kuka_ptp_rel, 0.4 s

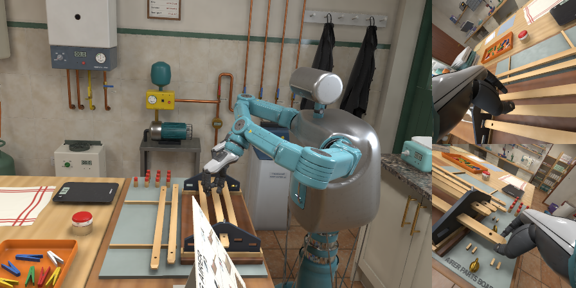R joints 110 48 -100 135 53 -65 101, 457 -86 947, -2 34 -94, 100 6 0, 8, tips 16 31 124, 15 62 125, 6 45 63. L joints 118 55 -93 119 67 -97 92, 519 278 1017, -1 0 -100, -85 -53 1, 14, tips 15 -26 124, 15 -67 126, 6 -43 74. Torso joints 231. Base. Camera 626 1317 1516, -10 -95 -31, -99 8 6

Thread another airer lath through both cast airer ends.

R: PTP_REL {A1 -0.21, A2 -0.59, A3 0.08, A4 -0.10, A5 -0.27, A6 -0.29, A7 0.47}
R: GRIP(0.0)
R: SET_thumb({thumb_x -0.5, thumb_y 1.9, thumb_z -1.1})
R: SET_index({index_x 0.1, index_y -2.5, index_z -1.5})
L: PTP_REL {A1 -0.05, A2 0.03, A3 -0.06, A4 -0.10, A5 -0.08, A6 0.12, A7 -0.09}
L: GRIP(13.9)
